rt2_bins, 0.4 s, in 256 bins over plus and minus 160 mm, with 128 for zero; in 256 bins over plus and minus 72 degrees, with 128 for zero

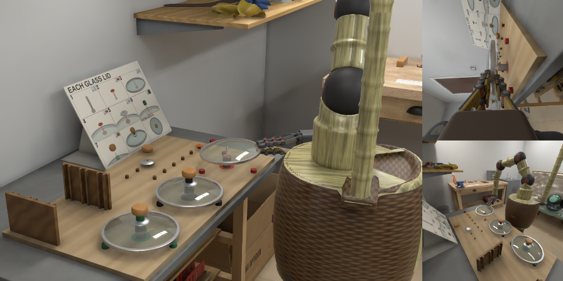R 302 -289 76, 90 43 -2, -2 -1 -100, 11. Base. Camera -52 1391 772, 28 -89 -37, -95 -30 1

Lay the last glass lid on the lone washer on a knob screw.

0 129 129 128 129 128 128 254 128 128 128
